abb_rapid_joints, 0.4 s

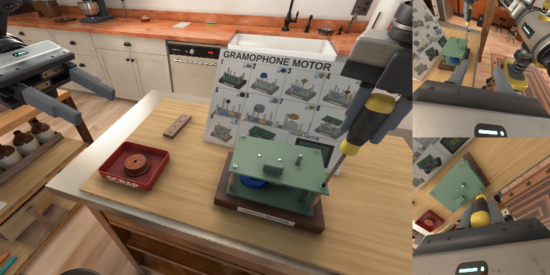R joints 112 36 -87 103 -70 101 -87, 404 -123 286, 2 -1 -100, -41 -91 0, 29. L joints 105 98 -92 114 159 -80 107, 302 266 314, -1 -94 -35, -100 1 0, 59. Torso joints 490. Base. Head 18 41. Camera 120 26 461, 72 24 -66, 31 -95 0
T_ROB_R: MoveAbsJ [112.2,35.5,-86.9,102.6,-70.0,101.2,-86.5], vmax, fine, tool0;
T_ROB_R: g_MoveTo 28.9;
T_ROB_L: MoveAbsJ [104.5,98.3,-92.1,114.1,159.2,-79.9,107.1], vmax, fine, tool0;
T_ROB_L: g_MoveTo 58.8;
Set_torso [490.1];
Set_base [0.0,0.0,0.0];
Set_head [18.2,41.0];

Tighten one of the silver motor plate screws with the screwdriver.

T_ROB_R: MoveAbsJ [116.7,35.0,-93.3,102.0,-66.7,98.1,-32.0], vmax, fine, tool0;
T_ROB_R: g_MoveTo 18.9;
T_ROB_L: MoveAbsJ [104.5,98.2,-92.1,114.0,159.2,-79.9,107.1], vmax, fine, tool0;
